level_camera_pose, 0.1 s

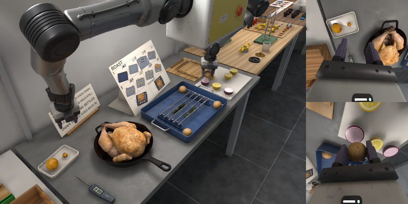R 338 777 1340, 0 100 0, 100 0 -5, 47. L -344 646 747, -18 95 25, 82 1 58, 50. Base. Camera 875, 0 60 80, 100 0 0
R584694585500600500600500495047 L414661437482595525582501558050 B500500500

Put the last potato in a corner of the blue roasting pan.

R573694576500600500600500506045
